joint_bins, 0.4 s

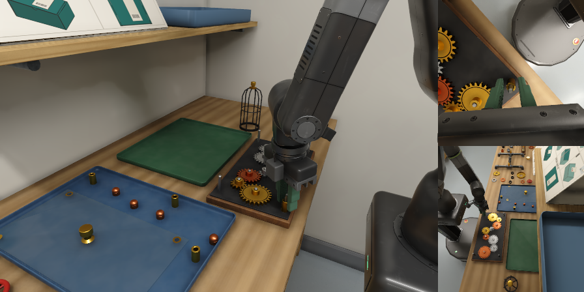R joints -11 40 127 -16 20 154, 336 -33 49, -8 -11 -99, -79 61 0, 24. Torso joints 465. Camera 263 483 428, 38 -81 -45, -90 -44 4

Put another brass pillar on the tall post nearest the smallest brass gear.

128 119 126 135 138 121 62 128
